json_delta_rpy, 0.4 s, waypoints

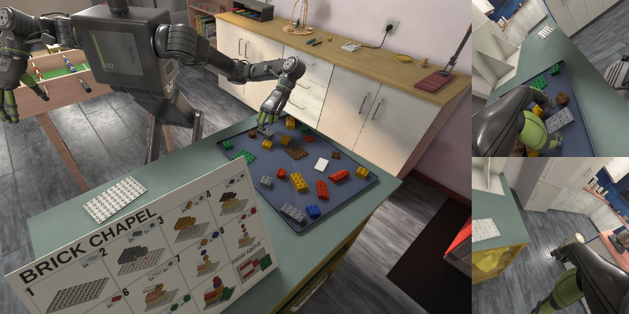R 378 -130 227, 0 0 -100, 100 0 0, 96, tips 15 -12 123, 21 106 124, 4 106 125, -13 107 122, -28 104 102. L 52 535 53, 0 0 -100, -87 50 0, 42, tips 15 -18 125, 24 -76 126, 7 -75 125, -10 -40 66, -22 -39 60. Base. Camera 859 588 626, -71 -16 -69, -22 98 1

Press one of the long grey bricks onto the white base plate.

{"right": {"position": {"x": -0.1, "y": 0.0, "z": 0.0}}, "left": {"position": {"x": 1.4, "y": 0.7, "z": 0.0}, "grip": 0.43, "thumb": {"thumb_x": 0.0, "thumb_y": -0.2, "thumb_z": 0.0}, "index": {"index_x": 0.0, "index_y": 0.3, "index_z": 0.0}, "middle": {"middle_x": 0.0, "middle_y": -0.1, "middle_z": 0.0}, "ring": {"ring_x": -0.1, "ring_y": 0.0, "ring_z": 0.1}, "little": {"little_x": 0.2, "little_y": -0.1, "little_z": -0.1}}}
